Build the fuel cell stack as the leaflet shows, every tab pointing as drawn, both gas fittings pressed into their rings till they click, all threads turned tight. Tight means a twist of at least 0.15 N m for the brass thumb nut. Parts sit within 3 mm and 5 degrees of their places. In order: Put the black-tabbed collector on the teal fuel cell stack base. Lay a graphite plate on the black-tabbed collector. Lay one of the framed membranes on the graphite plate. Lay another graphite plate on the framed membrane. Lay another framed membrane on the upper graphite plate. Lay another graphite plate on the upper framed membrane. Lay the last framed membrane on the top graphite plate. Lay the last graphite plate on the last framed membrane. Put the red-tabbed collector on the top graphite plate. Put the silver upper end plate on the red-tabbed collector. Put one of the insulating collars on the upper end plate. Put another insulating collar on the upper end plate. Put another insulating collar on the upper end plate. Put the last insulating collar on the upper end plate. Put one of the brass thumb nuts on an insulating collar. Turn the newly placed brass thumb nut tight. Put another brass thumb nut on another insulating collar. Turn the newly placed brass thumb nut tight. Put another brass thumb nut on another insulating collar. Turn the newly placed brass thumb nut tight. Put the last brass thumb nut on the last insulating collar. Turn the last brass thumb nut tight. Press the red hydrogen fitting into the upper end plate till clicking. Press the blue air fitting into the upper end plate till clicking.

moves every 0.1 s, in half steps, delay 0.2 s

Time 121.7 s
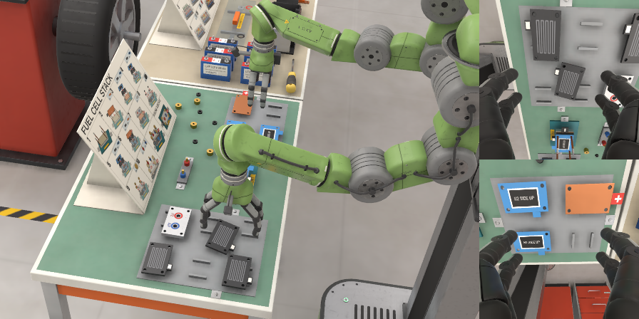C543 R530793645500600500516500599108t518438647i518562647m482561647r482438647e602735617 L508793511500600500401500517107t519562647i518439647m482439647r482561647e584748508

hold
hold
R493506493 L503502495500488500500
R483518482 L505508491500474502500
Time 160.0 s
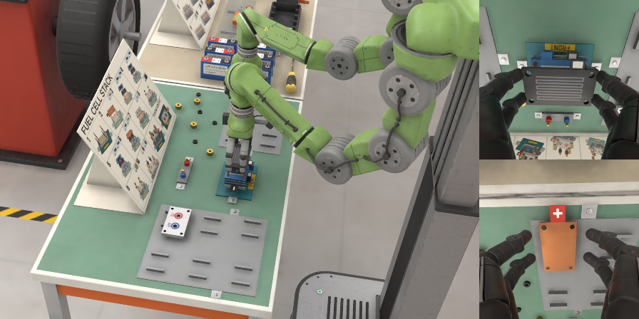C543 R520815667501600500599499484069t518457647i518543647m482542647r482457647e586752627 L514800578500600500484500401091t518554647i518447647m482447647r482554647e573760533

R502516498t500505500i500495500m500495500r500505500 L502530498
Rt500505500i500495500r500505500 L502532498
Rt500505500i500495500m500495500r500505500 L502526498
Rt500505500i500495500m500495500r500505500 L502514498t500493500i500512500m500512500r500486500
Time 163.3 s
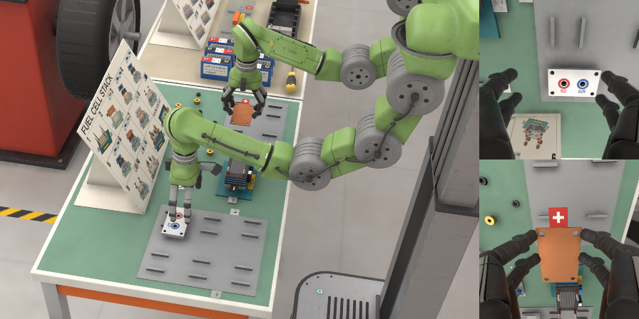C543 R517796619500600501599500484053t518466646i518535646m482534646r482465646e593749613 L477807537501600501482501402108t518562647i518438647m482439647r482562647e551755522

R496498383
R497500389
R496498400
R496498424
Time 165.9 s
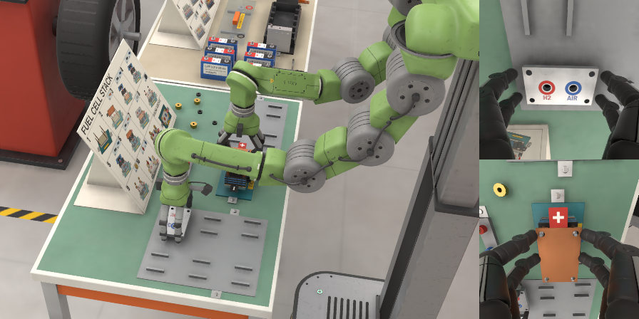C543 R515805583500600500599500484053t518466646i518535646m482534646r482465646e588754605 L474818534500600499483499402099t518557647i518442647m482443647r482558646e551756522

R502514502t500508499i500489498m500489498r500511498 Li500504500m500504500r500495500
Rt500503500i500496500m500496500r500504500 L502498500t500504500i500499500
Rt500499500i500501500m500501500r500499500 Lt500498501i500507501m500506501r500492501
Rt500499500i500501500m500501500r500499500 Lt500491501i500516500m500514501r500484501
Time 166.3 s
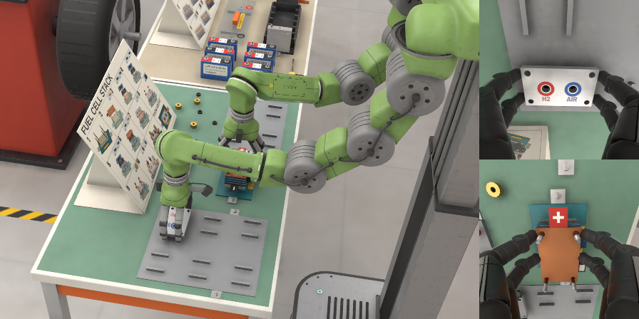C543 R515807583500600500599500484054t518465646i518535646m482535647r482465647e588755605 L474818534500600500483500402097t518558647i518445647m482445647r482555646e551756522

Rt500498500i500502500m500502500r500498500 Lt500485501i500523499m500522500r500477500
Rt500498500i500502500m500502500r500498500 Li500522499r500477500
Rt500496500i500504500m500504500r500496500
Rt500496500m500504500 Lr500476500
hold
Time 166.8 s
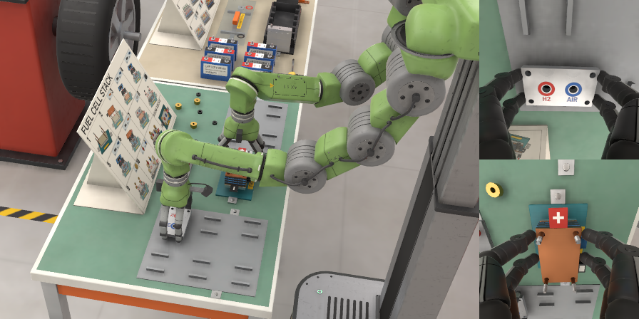C543 R515807583500600500599500484060t518462646i518538646m482538647r482462646e589755605 L474818534500600500483499402091t518555647i518448647m482448647r482554647e551756522

Li500520500m500519500r500478500
Ri500501500r500499500 Lt500489500i500519500m500518500r500479500
Lt500490500i500518500m500517500r500480500
Lr500481500
Lt500491500i500517500m500516500
Li500516500m500515500r500482500
Lt500492500
Rt500495501i500505501m500505501r500495501 Lt500492501
Rt500485503i500516503m500516503r500484503
Rt500475501i500526501m500526501r500474501
Rt500477500i500527499m500527499r500473499
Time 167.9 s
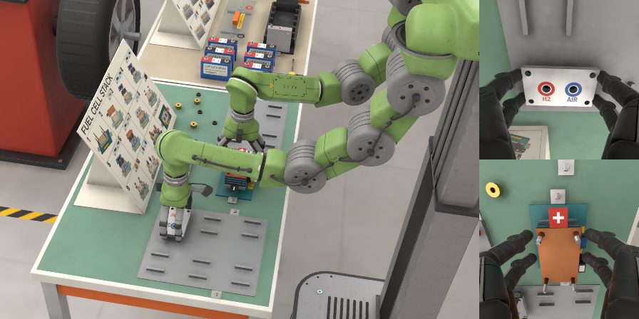C543 R515807583500600500599500484071t518456647i518544647m482544647r482456647e589755605 L474818534500600500483500402091t518555647i518448647m482447647r482554647e551756522

Rt500483497m500518497
Rt500491498r500492498
Ri500502499
hold
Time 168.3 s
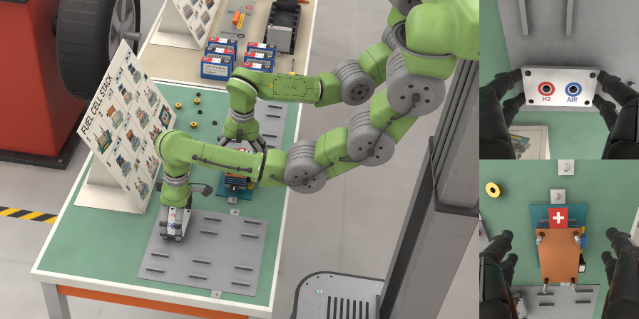C543 R515807583500600500599500484126t518427647i518574647m482573647r482427647e589755605 L474818534500600499483499402091t518555647i518448647m482447647r482554647e551756522

R502496500 L502496500
R502486500 L502484502
R502472502500502500500t500504500i500497500m500497500r500503500 L505470503502506500500
R499450508500506500500t500510500i500492500m500491500r500508500 L516456516502532500500
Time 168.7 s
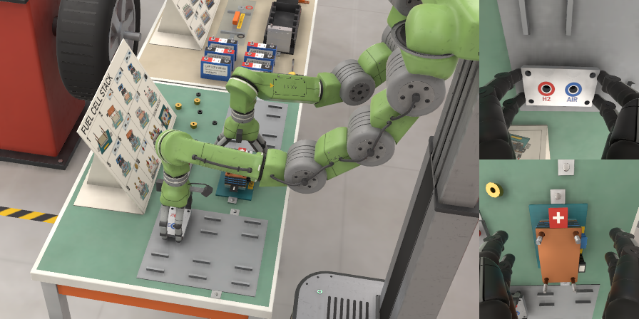C543 R515807583500600500599500484126t518426646i518574647m482574646r482426647e588755605 L474818534500600499483499402091t518555647i518448647m482447647r482554647e551756522

R495438523500514500500t500512500i500488500m500488500r500512500 L532450528500560500500
R482452557500532500500t500510500i500489500m500488500r500511500 L540448541500582500500
R468480591500552500500t500507500i500489500m500488500r500511500 L545454548500594500500
R459498613502562498500t500505500i500489500m500488500r500511500 L547458550500600500500
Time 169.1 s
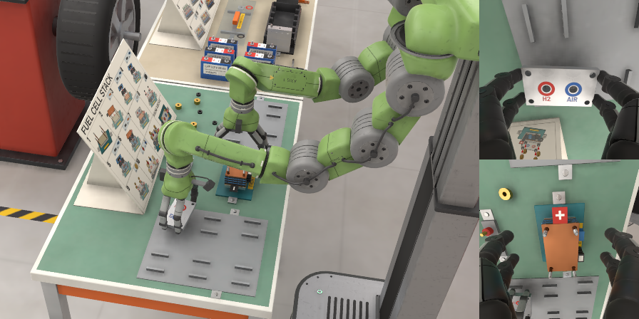C543 R514797586500600499597500477110t518437647i518563647m482563647r482437647e587751606 L478810538499600500456500410091t518555647i518448647m482447647r482554647e555756523

R456504617502566498500t500505500i500489500m500488500r500511500 L548458552498602498500
R457516615502564500500t500506500i500489500m500488498r500511500 L547462550498602498500
R460534608502562502500t500507500i500489495m500488493r500511495 L547466550500600498500
R464550602502560502500t500508500i500489490m500487487r500511490 L549476548500600498500
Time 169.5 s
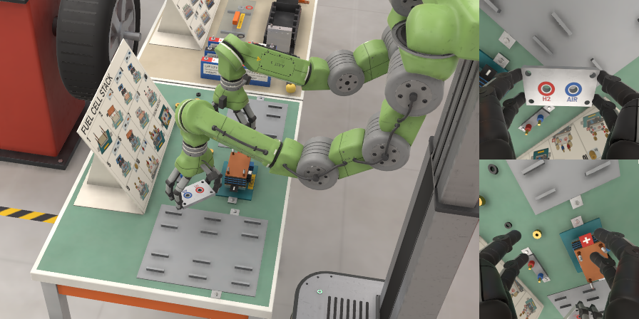C543 R504798612501600499575499433086t518446647i518548647m482547646r482452647e579751612 L488800549499600500405499468091t518555647i518448647m482447647r482554647e561755526

R465560598502556502500t500509499i500488485m500488487r500512485 L549482548500600498500
R468560589500552502500t500509495i500489489m500490491r500511489e478510519 L549492548500600498500e526482511
R472554577500546502500t500509491i500489493m500490496r500511493e468498531 L547496548500600500500e513488506
R479538555502532502500t500509488i500490498m500491499r500510498 L547498548500600500500
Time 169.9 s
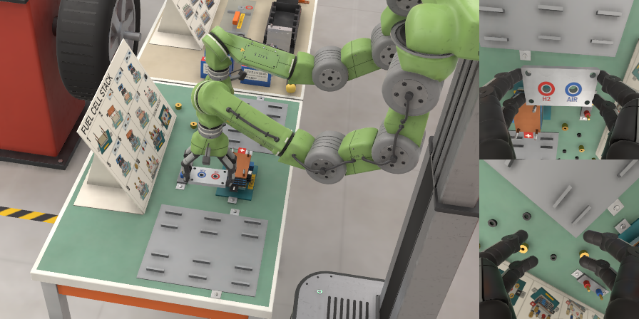C543 R496809632501600499543499410059t518457645i518532633m482530632r482468633e572753619 L498797559500600500407500537091t518555647i518448647m482447647r482554647e566752528

R487524534502520502500t500511488i500494499m500494499r500506499e487500510 L547498548502600500500e523488509
R494510515503510504500t500510493i500495500m500495500r500505500 L547496546502598498500
Rt500508497i500496500r500504500 L549496546500598498500
Rt500507499m500498500 L546498542500592500500
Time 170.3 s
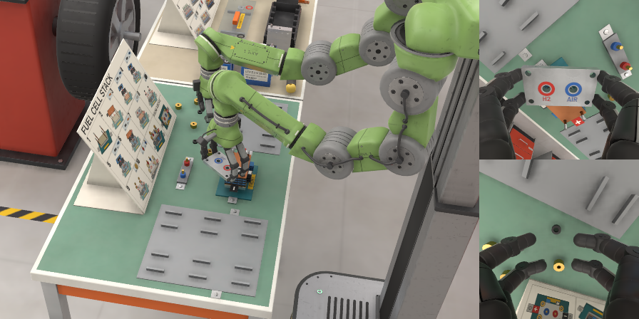C543 R493815640501600500527499404038t518469632i518523631m482522631r482477631e568752623 L506797568500600500446500584091t518555647i518448647m482447647r482554647e572750530

Rt500506500 L539498537502582500500
R502498498t500505500 L528498526502558500500
Rt500499500i500498500m500498500r500502500 L517498518500536500500
Rt500502499i500494498m500494498r500506498 L509498507500518500500
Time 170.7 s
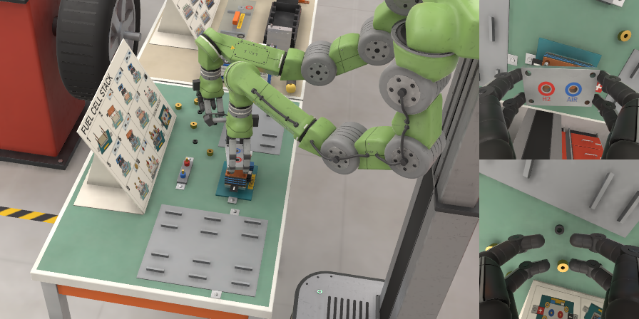C543 R493815640500600500526500404026t518478631i518520631m482520631r482480631e568753622 L514796577500600500506500600091t518555647i518448647m482447647r482554647e575748531

Rt500501500i500499500m500499500r500501500
Rt500502500i500502500m500502500r500498500 L502498498
Ri500503501r500497501
Rt500501500
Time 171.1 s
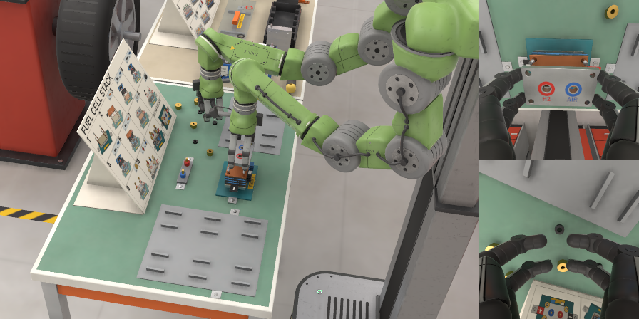C543 R493815640500600500527500404022t518480630i518518630m482518630r482482630e568753622 L516797578500600499517501599091t518555647i518448647m482447647r482554647e575748531

hold
R504498497
hold
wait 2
R500510498 L500504498503500504500
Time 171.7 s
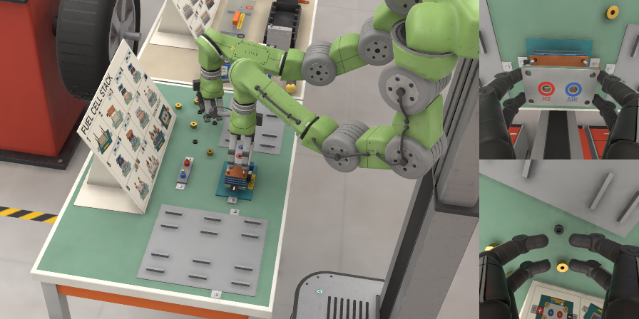C543 R493815640500600500527500404022t518481630i518519631m482520630r482481631e569753622 L516797578500600499517500599091t518555647i518448647m482447647r482554647e575748531

R499522496 L495512497503498506500
R499532496 L495516495503498508500
R498534498 L497514496503498508500
R500532500 L502516498503500506500
R502526498t500503500i500497500m500497500r500503500 L502518498
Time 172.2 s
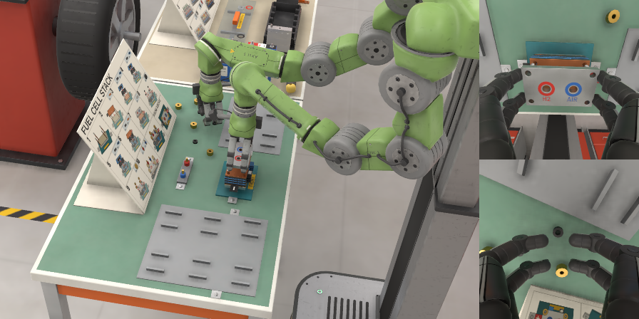C543 R493820640500600500527500404022t518481630i518519631m482520630r482481631e568753622 L514799578496600501516500599091t518555647i518448647m482447647r482554647e577751530

R502514498t500505500i500495500m500495500r500505500 L502522498
Rt500505500i500495500r500505500 L502524500
Ri500495500m500495500r500505500 L502520498
R504500499t500503500i500495500m500495500r500505500 L502512500t500493500i500513500m500511500r500486500
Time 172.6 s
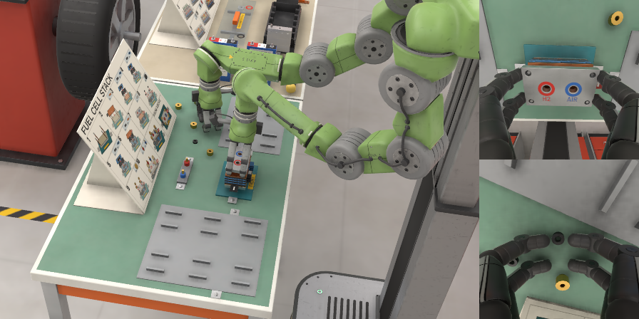C543 R492825640500600500527500404015t518484630i518516631m482516630r482484631e567754622 L514804578495600502516499599091t518555647i518448647m482447647r482554647e578753529

Rt500498500i500501500m500495500r500505500 L502504498t500498500i500504500m500504500r500495500
Ri500501500m500495500r500505500 Lt500501500i500499500m500499500r500501500
Rm500495500r500505500 Lt500501500i500499500
Rm500495500r500505500 Lt500502500i500498500m500498500r500501500
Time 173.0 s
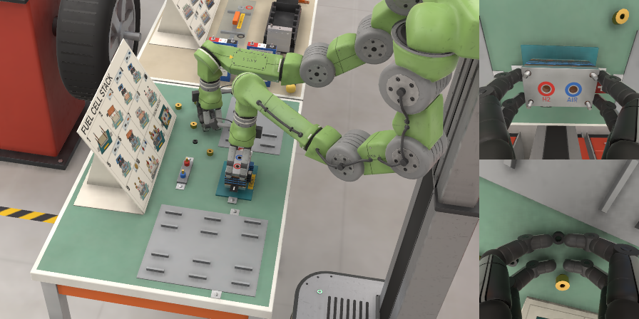C543 R492825640500600500527500404013t518485631i518514631m482511630r482490631e568754622 L514806578495600502516499599092t518556647i518447647m482447647r482555646e578753529

Rt500501500m500498500r500502500 Lt500502500i500498500m500498500r500502500
Rt500505499i500494498m500496498r500504498 Lt500504500i500495500m500495500r500504500
Rt500508497i500490495m500492495r500508495
Rt500509495i500487493m500488492r500512492 Lt500501500
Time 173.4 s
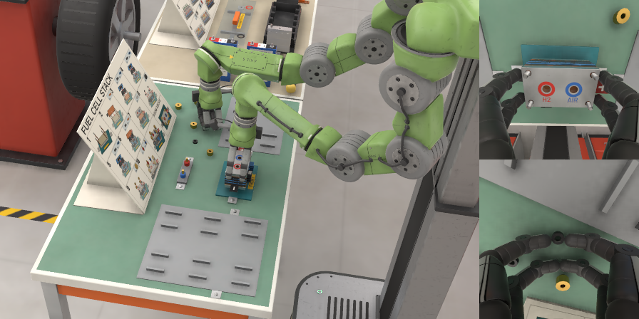C543 R492825640500600500527500404012t518485630i518514630m482507630r482494630e568754622 L514806578495600502516499599099t518559647i518444647m482444647r482558646e578753529

Rt500507497i500490495m500491494r500509494 Li500498500
Rt500504498i500494497m500495497r500505497
Rt500503499i500495498m500496498r500504498
Lm500499500
hold
Rt500504498i500493497m500495497r500505497
R502496498t500503499i500495498m500496498r500504498 L502496500
R502486498 L502484500
R502470498498500500500 L501468496
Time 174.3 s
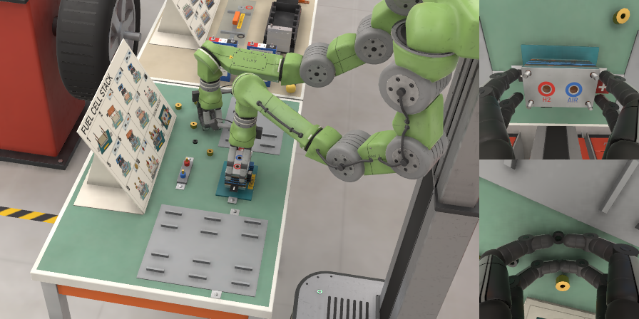C543 R493824640500600500527500404009t518487630i518513630m482506630r482494630e568754622 L514806578495600502516499599104t518560647i518440647m482440647r482560646e578753529

R505446489498496500500 L493452479
R509430475500494500500t500504498i500494498m500495498r500505498 L486448458
R517428445500486500500 L474462427
R523432420500480500500t500505498i500493497m500494497r500506497 L462480400498500498500
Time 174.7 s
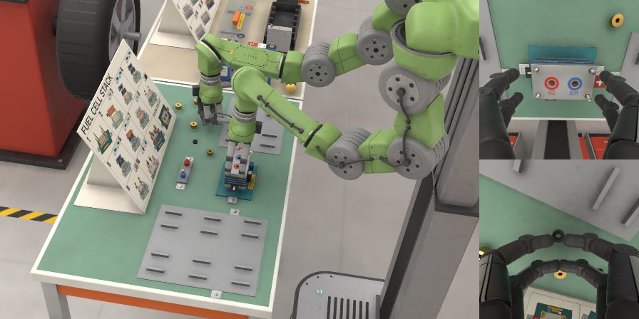C543 R493816638500600499529499404009t518487631i518512631m482506630r482494630e569753621 L513798574494600502516499599104t518560647i518440647m482440647r482560646e578750528

R525436406500476498500t500505497i500492496m500493496r500507496 L456492387497500496500
R525440404500476498500t500506497i500491495m500492495r500508495 L456494387
R527450401500476498500t500507496i500489494m500491495r500509495 L456496387498500498500
R530460399500474498500m500490494r500510494 L456496389498500498500
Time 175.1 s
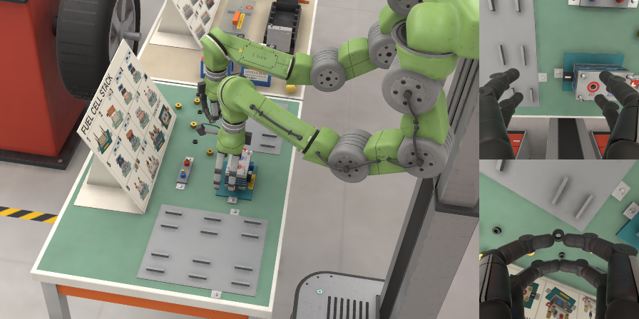C543 R498801618499600500545500410009t518487631i518512631m482506630r482495630e574753615 L503795550496600502516499599104t518560647i518440647m482440647r482560646e576748523

R532476395500472498500 L457494391498500498500
R532490393500472498500 L457492391498500498500
R533498390500472498500 L459494395498500498500
R531498391498472500500 L462494402498500498500
